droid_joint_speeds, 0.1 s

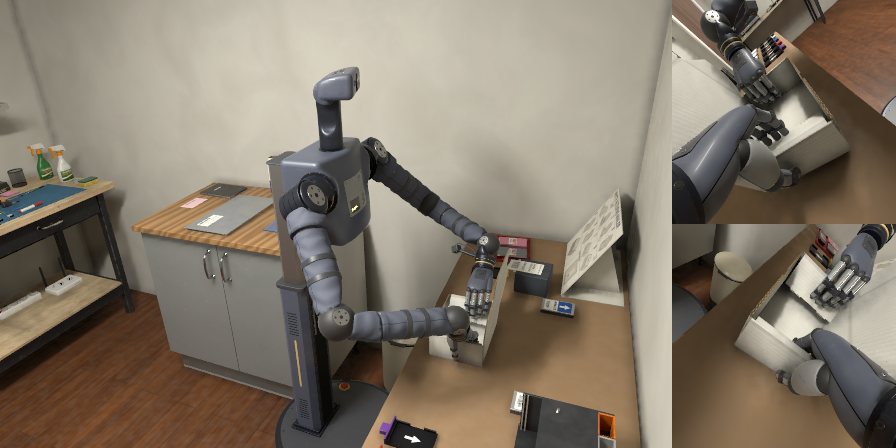R joints 35 35 -57 85 79 -62 -60, 466 -119 821, 0 -4 -100, -1 100 -4, 5, tips 15 49 123, 20 68 124, 4 69 123, -12 68 120, -27 73 109. L joints 32 36 -52 86 90 -59 -68, 464 100 847, 0 -18 -98, 0 98 -18, 50, tips 15 -15 124, 21 -80 125, 4 -81 126, -13 -80 122, -28 -81 109. Torso joints 797. Base. Camera 730 -1288 1789, -43 81 -41, 89 44 -7

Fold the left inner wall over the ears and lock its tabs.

[0.00, 0.00, 0.00, 0.00, 0.00, 0.00, 0.00, 1.00, 0.000, 0.000, 0.000, 0.000, 0.000, 0.000, 0.000, 0.000, 0.000, 0.000, 0.000, 0.000, 0.000, 0.000, 0.000, 0.05, -0.03, -0.07, -0.04, -0.12, -0.03, 0.10, 0.53, 0.000, 0.000, 0.000, 0.000, 0.000, 0.000, 0.000, 0.000, 0.000, 0.000, 0.010, 0.000, 0.000, 0.000, 0.000, 0.000, 0.000, 0.000, 0.00]
